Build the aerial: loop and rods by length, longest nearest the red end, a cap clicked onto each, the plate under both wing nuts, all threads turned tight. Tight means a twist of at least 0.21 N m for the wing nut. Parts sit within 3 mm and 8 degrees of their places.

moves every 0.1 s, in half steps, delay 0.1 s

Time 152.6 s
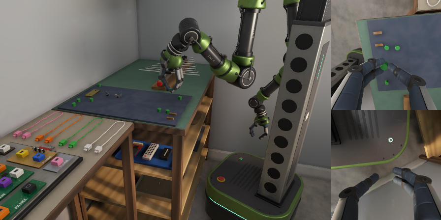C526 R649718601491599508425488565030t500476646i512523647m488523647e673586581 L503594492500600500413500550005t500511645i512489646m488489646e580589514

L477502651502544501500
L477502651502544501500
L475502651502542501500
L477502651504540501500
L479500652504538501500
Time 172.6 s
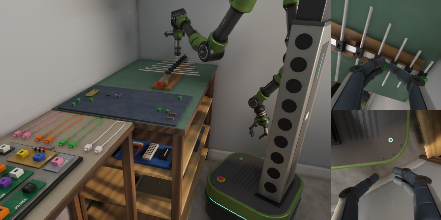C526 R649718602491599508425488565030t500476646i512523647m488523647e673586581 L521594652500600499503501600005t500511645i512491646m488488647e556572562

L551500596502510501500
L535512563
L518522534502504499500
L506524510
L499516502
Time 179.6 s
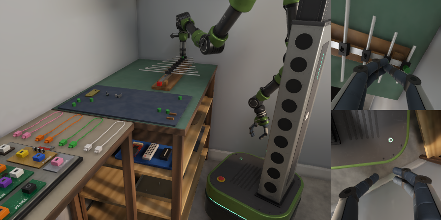C526 R649718602491599508425488565030t500476646i512523647m488523647e673586581 L529599667500600500510500599000t500503644i512497647m488495647e558566572

Lt500497499i500504498m500504498
Lm500504498
Lt500496499i500505498
Li500504498
L501498496t500497498
Lt500498499i500503498m500503499
Lt500501500i500501499m500501499
Lt500499500i500502499m500502499
Lt500499500
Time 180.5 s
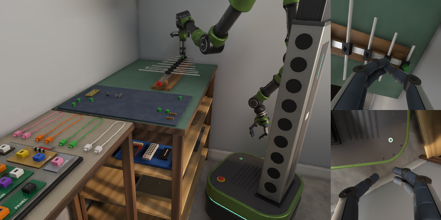C526 R649718602491599508425488565030t500476646i512523647m488523647e673586581 L529598667500600500510500599000t500504644i512496646m488495646e558566572

hold
hold
Li500502499
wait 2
Lt500499500
Lt500499500
Lt500500499
Lt500500499i500501499m500502499
L501498498i500502499
Lt500499500
L501494498
L501486498
L501480498t500501500i500500499m500500499
L501476498t500508501i500494500m500494500
L501480498t500514501i500488500m500488500
Lt500513501i500487500m500488500
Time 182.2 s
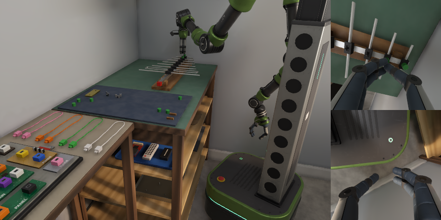C526 R649718602491599508425488565030t500476646i512523647m488523647e673586581 L529595667500600500510500599000t500506644i512495646m488494646e557565573

Lm500491501
Lt500504500
hold
Li500499501
R501498498 L501500498
R501492498e500494500 Le501496498
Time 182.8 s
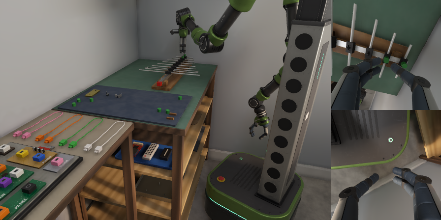C526 R649718602491599508425488565030t500476646i512523647m488523647e673586581 L529593667500600500510500599020t500519645i512482647m488482647e557565573

R500486500e498488499 Le501490496
R500480500e498480501 Le502484494
R500474500e498474501 Le503480495
R501468498e499468502 Le504474493
R501462498e498462501 Le504470493
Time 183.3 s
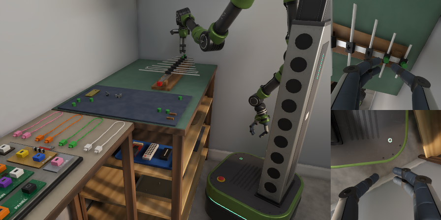C526 R649714602491599508425488565030t500476646i512523647m488523647e673582581 L529593667500600500510500599021t500519645i512481647m488482647e558562573

R501458498e498458501 Le504466491
R500454500e498454501 L501500498e504462491
R500452500e498452501 Le504460491
R500450500e500450500 Le504458493
R501448498e502450499 Le502458492
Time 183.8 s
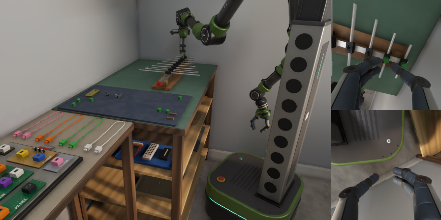C526 R649704602491599508425488565030t500476646i512523647m488523647e673573581 L529594668500600500510500599021t500519645i512481647m488482647e558554571

R501448498e502450499 Le502456494
R501448498e500450500 Le502456494
R500450500e498450501 Le501454496
R501454498e495452503 Le501452496
R500458500e495456505 Le501456498
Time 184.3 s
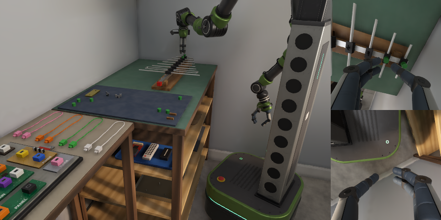C526 R649693602491599508425488565030t500476646i512523647m488523647e673561580 L529594667500600500510500599021t500519645i512481647m488482647e559544570

R501462498e497460503 Le501460498
R501466498e499466502 L501496498e500466500
R501472498e500472500 Le500472500
R501478498e500480500
R501484498e500486500
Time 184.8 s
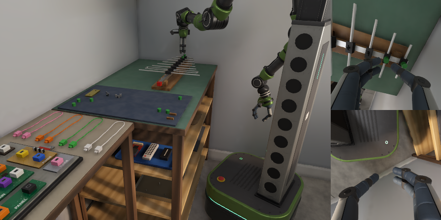C526 R649685602491599508425488565030t500476646i512523647m488523647e673553581 L529594667500600500510500599021t500519645i512481647m488482647e559535569

hold
hold
hold
L499496487500502500500
L496496476500506500500
L492498459500510500500
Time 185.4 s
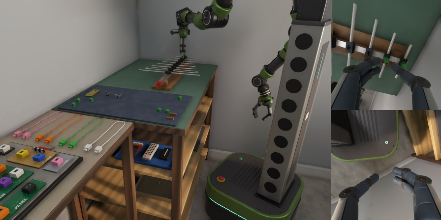C526 R649684602491599508425488565030t500476646i512523647m488523647e673551581 L529594667500600500510500599021t500519645i512481647m488482647e559534569

L487498439500516500500
L484498413500526500500
L477498391500536500500
L473498373500546500500
L470500362500552500500
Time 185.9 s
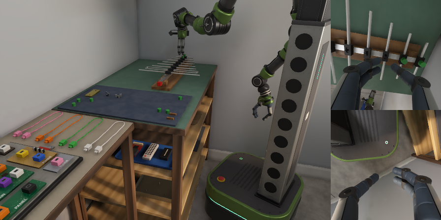C526 R649684602491599508425488565030t500476646i512523647m488523647e673551581 L526593652500600500526500597021t500519645i512481647m488482647e560541557

L471500358501556502500
L473500360504558507500
L474498369509558513500
L478500378513554520500
L480500387516552527500
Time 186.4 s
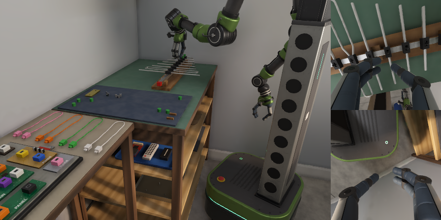C526 R649684601491599508425488565030t500476646i512523647m488523647e673551581 L519593622496600505564499577021t500519645i512481647m488482647e563550538

L482500394517548531500
L484500403515546537500
L485500407512544540500
L485500407508542541500
L484500405501542542500
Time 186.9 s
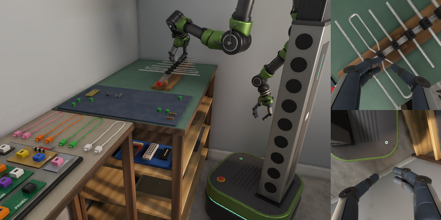C526 R649684601491599508425488565030t500476646i512523647m488523647e673551581 L515593599476595522587511548021t500519645i512481647m488482647e575554520

L484500403493542542500
L483500400487544540500
L481500398482544539500
L480500395474544535500
L480500395469544531500
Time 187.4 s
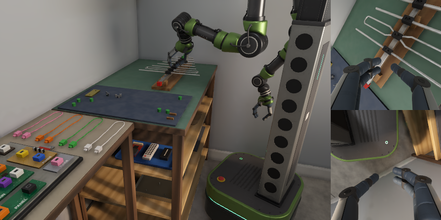C526 R649684601491599508425488565030t500476646i512523647m488523647e673551581 L510593577457585530590540516021t500519645i512481647m488482647e589554509

L480500395466542526500
L478502395463542523500
L477500393459542520500
L477500391458542520500
L477500391458542518500
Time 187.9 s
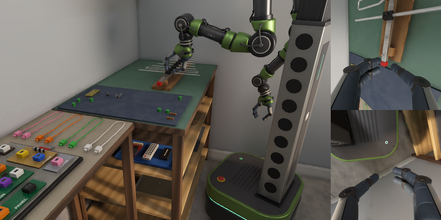C526 R649684601491599508425488565030t500476646i512523647m488523647e673551581 L506594553449582526578556474021t500519645i512481647m488482647e597553507

L475500390457540515500
L476500388455540513500
L474498386453540506500
L474498386452540500500
L472498385454540492500
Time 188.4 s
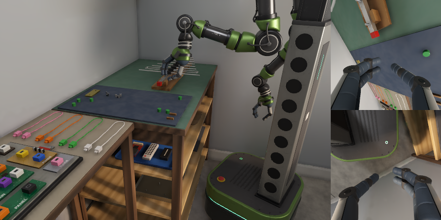C526 R649684601491599508425488565030t500476646i512523647m488523647e673551581 L501594527448584516557548434021t500519645i512481647m488482647e602552509

L470498385456540486500
L468498386460538477500
L469500389465538468500
L470510395473536462500
L472524404480534458500
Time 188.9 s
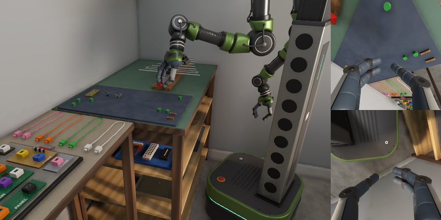C526 R649684601491599508425488565030t500476646i512523647m488523647e673551581 L495594501463593503536517408021t500519645i512481647m488482647e594553514

L476542425489528456500
L482554452494524459500
L490552477498516468500
L496542493499510479500
L501528498
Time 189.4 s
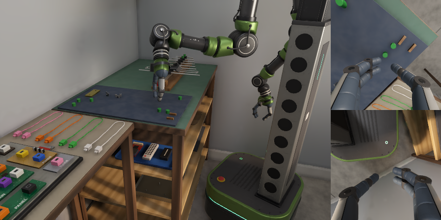C526 R649684601491599508425488565030t500476646i512523647m488523647e673551581 L491603486494600500518501402021t500519645i512481647m488482647e577554514

L500516500500502494500
L500508500501500498500
L500502500
hold
hold
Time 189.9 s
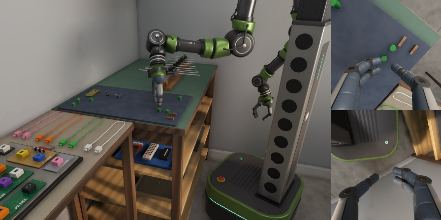C526 R649684601491599508425488565030t500476646i512523647m488523647e673551581 L491607486500600500516500401021t500519645i512481647m488482647e574554514

hold
hold
L501500502
L503500503
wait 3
L503506503
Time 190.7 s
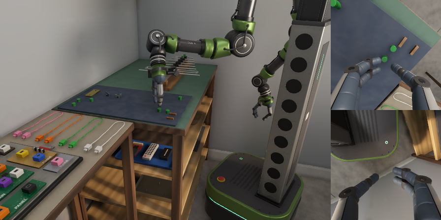C526 R649684601491599508425488565030t500476646i512523647m488523647e673551581 L492607486500600500516500401021t500519645i512481647m488482647e574554514

L507516504498500499500
L507528504
L504532501
L502530501
L500524500
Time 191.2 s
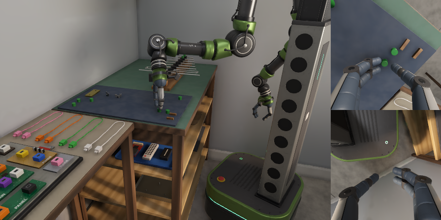C526 R649684601491599508425488565030t500476646i512523647m488523647e673551581 L492612487500600499516499401021t500519645i512481647m488482647e575554514

L500516500
L500510500
L502504501
hold
hold
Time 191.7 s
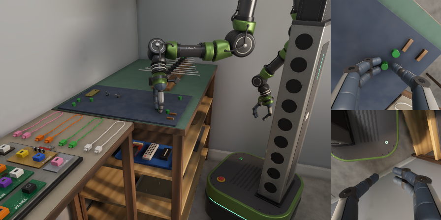C526 R649684601491599508425488565030t500476646i512523647m488523647e673551581 L492616487500600499516499401021t500519645i512481647m488482647e575554514

Lt500496501i500506500m500506500
hold
Lt500495500i500506499m500506499
Lt500494500i500506500m500506500
Lt500494500i500506500m500506500
Lt500499500i500505500m500501500
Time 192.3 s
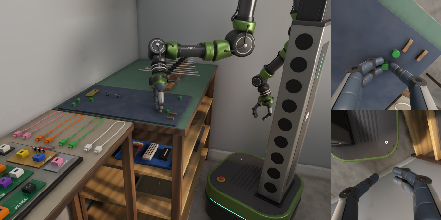C526 R649684601491599508425488565030t500476646i512523647m488523647e673551581 L492616487500600499516499401009t500514646i512488647m488488647e575554514

Lt500497498i500502499m500503498
Lt500493497i500503498m500505498
Lt500490496i500505497m500507497
Lt500490496i500506497m500508497
hold
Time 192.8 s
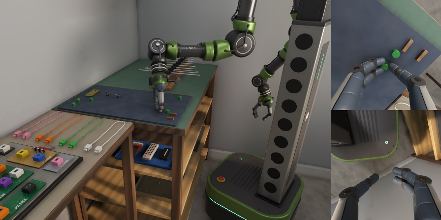C526 R649684601491599508425488565030t500476646i512523647m488523647e673551581 L492616487500600499516499401006t500512646i512490647m488489647e575554514

hold
L502490501m500509497
L502478501
L502454501500502500500
L501432504500506500500
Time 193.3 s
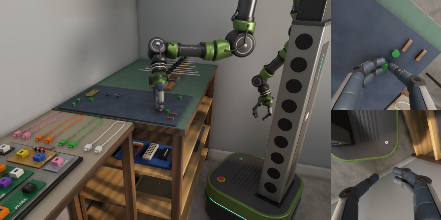C526 R649684601491599508425488565030t500476646i512523647m488523647e673551581 L492614487500600499516499401005t500512645i512490646m488489647e575554514

L504410524500512500500
L511402553500518500500
L519422592501524498500
L528452623502528499500
L531478643502532499500
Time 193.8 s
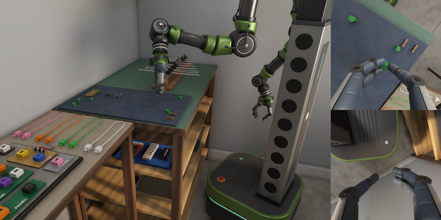C526 R649684601491599508425488565030t500476646i512523647m488523647e673551581 L494596495500600499506499400005t500512645i512490646m488489647e578554514

L531492649502534501500
L530500653500536500500
L530500653502538501500
L530500653502538499500
L530500653502540499500
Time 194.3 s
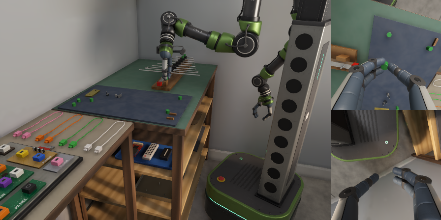C526 R649684601491599508425488565030t500476646i512523647m488523647e673551581 L500593528499600499479499402005t500512645i512490646m488489647e582554514

L532500653502540499500
L532500653502542499500
L532502653502542499500
L530500653502542499500
L530500653502542501500
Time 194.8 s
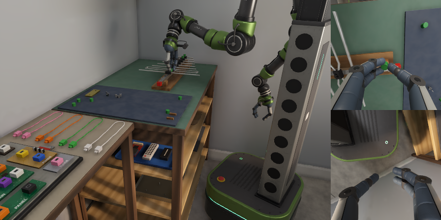C526 R649684601491599508425488565030t500476646i512523647m488523647e673551581 L507593562500600499450499414005t500512645i512490646m488489647e576554519

L530500653502542501500
L530500653502540499500
L530498653502540499500
L530498653502538499500
L530498653502538501500
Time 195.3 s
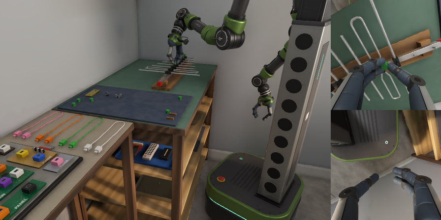C526 R649684601491599508425488565030t500476646i512523647m488523647e673551581 L513593597500600499425499434005t500512645i512490646m488489647e569551535

L531498651502536501500
L531498651502534501500
L531498649502532499500
L530498646504530499500
L527498633504524501500
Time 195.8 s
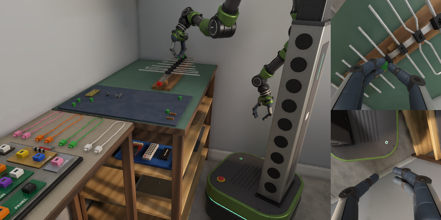C526 R649684601491599508425488565030t500476646i512523647m488523647e673551581 L519593631500600499410499457005t500512645i512490646m488489647e565542558

L524500614502520501500
L515510576502514501500t500493498m500509496
L508520541
L503524513
L501516502
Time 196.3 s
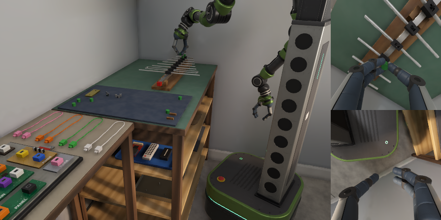C526 R649684602491599508425488565030t500476646i512523647m488523647e673551581 L524595655500600500404500471005t500512646i512491646m488490647e564529577

L501510498
hold
hold
hold
Lt500491496
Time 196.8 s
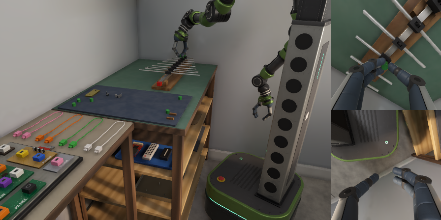C526 R649684601491599508425488565030t500476646i512523647m488523647e673551581 L524598655500600500404500471005t500512646i512491646m488490647e564528578

hold
L500498494
hold
hold
hold
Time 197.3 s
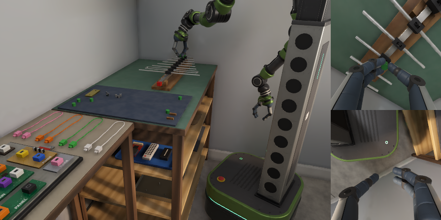C526 R649684602491599508425488565030t500476646i512523647m488523647e673551581 L524598655500600500404500471004t500512645i512491646m488490647e564528577

L502504494502500494500
L502508492503500490500
L502512492
L502514494
L501512496
L501510498
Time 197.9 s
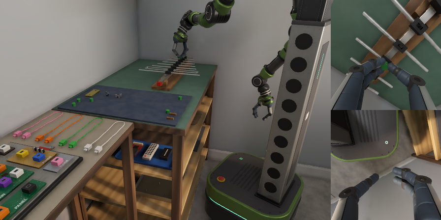C526 R649684602491599508425488565030t500476646i512523647m488523647e673551581 L524600654504600501404504471004t500512645i512491646m488490647e563529577

L501508498
hold
L499502496
hold
hold
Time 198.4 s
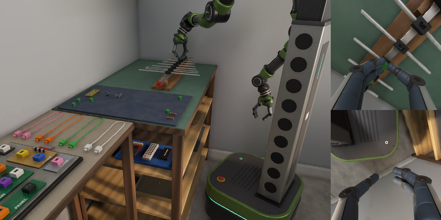C526 R649684602491599508425488565030t500476646i512523647m488523647e673551581 L524602654504600501404504471004t500512645i512491646m488490647e563528577

Lt500496499i500503499m500505498
Lt500501500i500501500m500501500
L501500498t500502500i500499500m500499500
Lt500502500i500497500m500497500
Lt500503500i500496500m500496500
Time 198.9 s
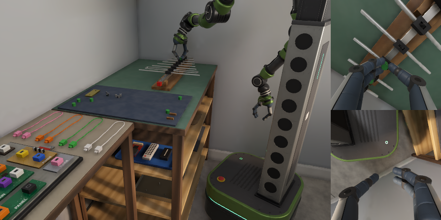C526 R649684602491599508425488565030t500476646i512523647m488523647e673551581 L524602654504600501404504471007t500514646i512490647m488488647e563528577

Lt500506500i500493500m500493500
Lt500504500i500493500
Li500496500m500497500
hold
hold
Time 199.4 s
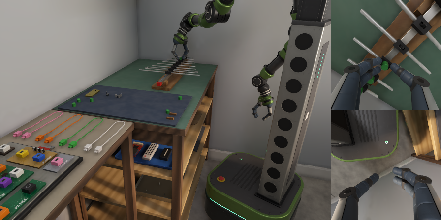C526 R649684602491599508425488565030t500476646i512523647m488523647e673551581 L524602654504600501404504471020t500519646i512482647m488482647e563528577

L501494498
L502486499
L505480497499500502500t500494500i500505500m500506500
L507476498498500506500
L506480500498500508500t500494500i500505500m500506500
L506484502t500494500i500505500m500507499
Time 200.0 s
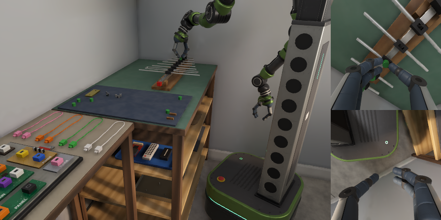C526 R649684601491599508425488565030t500476646i512523647m488523647e673551581 L525599654502600501404502471011t500514646i512486647m488486647e563529576

Lt500494500i500505500m500506500
L502496499t500494500i500505500m500506500
Li500505500m500505500
Li500505500
Lt500496498i500503499m500504498
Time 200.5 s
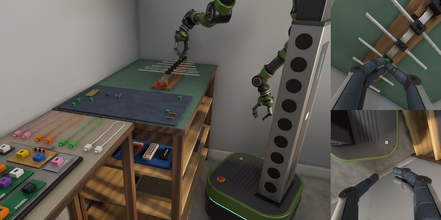C526 R649684602491599508425488565030t500476646i512523647m488523647e673551581 L526598655500600500404500471000t500506646i512493647m488494647e564529577

Lt500494497i500504498m500505498
Lt500493497i500504498m500506498
Lt500495498i500503499m500504499
L501500498t500498499i500501499m500502499
L501506496498500499500i500501500
L501512496
L501518496
